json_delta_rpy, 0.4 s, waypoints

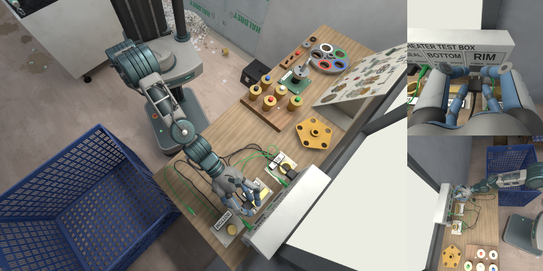R 828 57 166, 81 34 -47, -3 -78 -62, 44, tips 0 -29 158, 29 0 157, 0 33 158, -33 0 158. Base. Camera 798 -79 834, -36 14 -92, 41 91 -2

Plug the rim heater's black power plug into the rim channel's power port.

{"arm": {"position": {"x": 2.9, "y": -0.4, "z": -3.1}, "rotation": {"roll": 0.0, "pitch": -0.2, "yaw": -0.1}, "grip": 0.18, "thumb": {"thumb_x": 0.0, "thumb_y": -0.2, "thumb_z": 0.1}, "index": {"index_x": 0.5, "index_y": 0.0, "index_z": 0.3}, "middle": {"middle_x": 0.0, "middle_y": -22.1, "middle_z": -9.0}, "ring": {"ring_x": 21.2, "ring_y": 0.0, "ring_z": -9.1}}}
